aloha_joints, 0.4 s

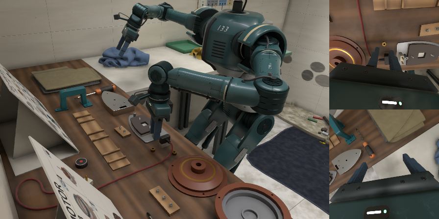R joints 100 75 -89 126 -106 81 57, 449 -313 181, 48 -4 -87, -9 -100 0, 100. L joints 79 58 -81 105 -98 89 44, 463 277 73, 6 0 -100, -4 -100 0, 28. Torso joints 350. Base. Camera 706 964 558, -32 -82 -48, -94 35 4
[1.382, 1.010, -1.407, 1.833, -1.714, 1.556, 0.773, 0.25, 1.753, 1.311, -1.560, 2.197, -1.845, 1.411, 0.999, 0.91, 0.350, 0.000, 0.000, 0.000]

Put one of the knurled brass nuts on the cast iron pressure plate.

[1.344, 0.959, -1.430, 1.748, -1.709, 1.553, 0.742, 0.25, 1.753, 1.311, -1.560, 2.197, -1.845, 1.411, 0.999, 0.91, 0.350, 0.000, 0.000, 0.000]
